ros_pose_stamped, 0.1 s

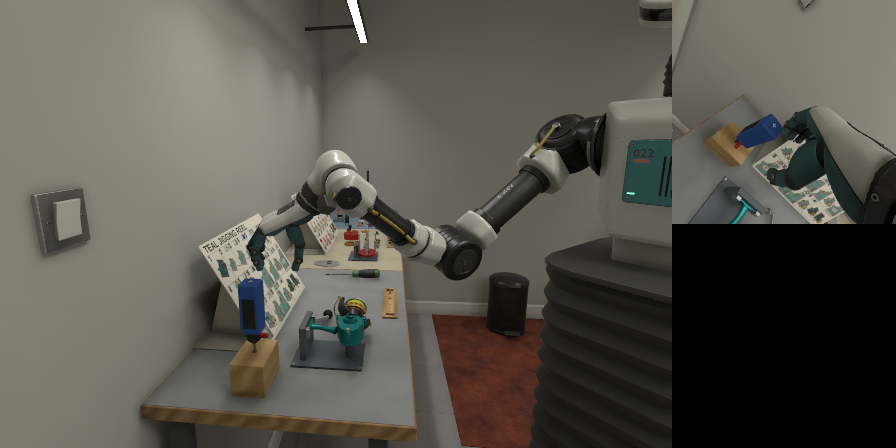R 582 -434 1056, -2 -23 -97, 87 -48 9, 55, tips 15 12 125, 21 82 125, 4 82 125, -12 83 122, -28 85 109. Base. Camera 873 269 1300, -51 -83 -21, -85 53 -2
pose: {position: {x: 0.5817, y: -0.4341, z: 1.0562}, orientation: {x: 0.858, y: 0.501, z: -0.067, w: 0.093}}
gripper: {position: 0.0549}
thumb: {thumb_x: 0.0151, thumb_y: 0.0122, thumb_z: 0.1246}
index: {index_x: 0.0209, index_y: 0.0822, index_z: 0.1253}
middle: {middle_x: 0.0038, middle_y: 0.0821, middle_z: 0.1255}
ring: {ring_x: -0.0120, ring_y: 0.0833, ring_z: 0.1217}
little: {little_x: -0.0275, little_y: 0.0850, little_z: 0.1088}
base: {forward: 0.0000, left: 0.0000, turn_left: 0.000}

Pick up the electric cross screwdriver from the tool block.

pose: {position: {x: 0.6142, y: -0.4417, z: 1.0587}, orientation: {x: 0.888, y: 0.458, z: -0.023, w: 0.035}}
gripper: {position: 0.0556}
thumb: {thumb_x: 0.0152, thumb_y: 0.0117, thumb_z: 0.1246}
index: {index_x: 0.0208, index_y: 0.0826, index_z: 0.1251}
middle: {middle_x: 0.0038, middle_y: 0.0823, middle_z: 0.1255}
ring: {ring_x: -0.0120, ring_y: 0.0831, ring_z: 0.1217}
little: {little_x: -0.0277, little_y: 0.0856, little_z: 0.1089}
base: {forward: 0.0000, left: -0.0002, turn_left: 0.000}
